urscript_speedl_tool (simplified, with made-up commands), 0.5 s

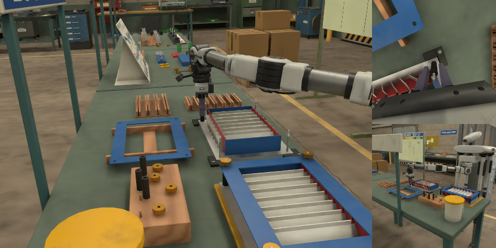R 47 437 1274, 0 100 0, 3 0 100, 24. Base. Camera 488, -1 36 93, 100 3 0

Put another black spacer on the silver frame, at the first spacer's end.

speedl(in_tool([0.013, -0.055, -0.132, 0.01, 0.00, -0.04]), a=5)
rq_move(191)
set_base([0.000, 0.000, 0.000])
